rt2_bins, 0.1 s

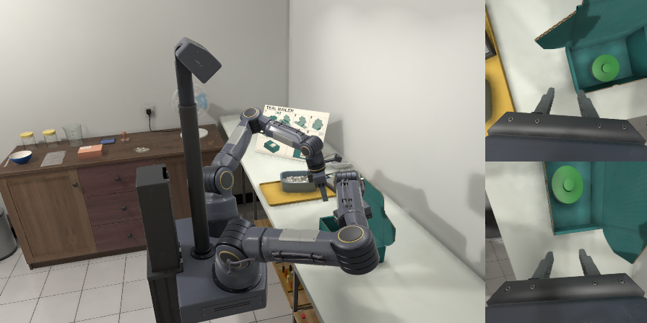R 474 -141 164, 22 0 -97, 97 0 22, 50. L 492 145 163, 26 -6 -96, -33 -94 -3, 46. Base. Camera -96 -1046 935, 19 88 -43, 97 -23 -4

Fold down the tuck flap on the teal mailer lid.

0 133 117 140 128 122 128 139 131 112 123 127 131 138 149 128 128 128
